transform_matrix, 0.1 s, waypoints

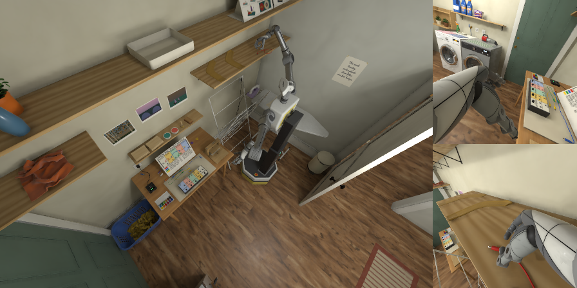R 629 -323 1661, -30 57 -76, 89 46 0, 9, tips 17 32 122, 18 69 124, 7 47 80, -11 44 72. L 118 581 1044, 59 47 -66, 59 -81 -4, 104, tips 9 10 133, 25 -112 135, 6 -113 135, -11 -113 131. Base. Camera -340 1313 2603, 38 -39 -84, -71 -70 0
right matrix: -0.350 0.888 -0.299 0.629 0.678 0.460 0.573 -0.323 0.646 -0.002 -0.763 1.661; gripper: 0.009; thumb: 0.017 0.032 0.122; index: 0.018 0.069 0.124; middle: 0.007 0.047 0.080; ring: -0.011 0.044 0.072
left matrix: 0.552 0.589 0.590 0.118 0.362 -0.807 0.467 0.581 0.751 -0.044 -0.659 1.044; gripper: 0.104; thumb: 0.009 0.010 0.133; index: 0.025 -0.112 0.135; middle: 0.006 -0.113 0.135; ring: -0.011 -0.113 0.131
base: 0.000 0.000 0.000

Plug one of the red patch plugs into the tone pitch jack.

right matrix: -0.350 0.888 -0.299 0.629 0.678 0.461 0.573 -0.316 0.646 -0.002 -0.763 1.650; gripper: 0.010; index: 0.017 0.069 0.124; middle: 0.006 0.047 0.080
left matrix: 0.551 0.589 0.590 0.119 0.362 -0.807 0.467 0.581 0.752 -0.043 -0.658 1.043
base: 0.000 0.000 0.001
